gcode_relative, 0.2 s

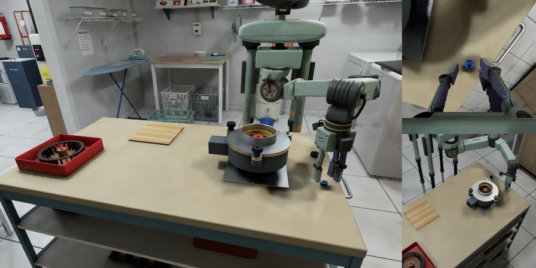R 746 156 38, 0 0 -100, -46 89 0, 45. Base. Camera 1412 -30 456, -87 -26 -42, -27 96 -3

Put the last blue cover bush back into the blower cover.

G91 G1 X0.1 Y0.1 Z-9.5
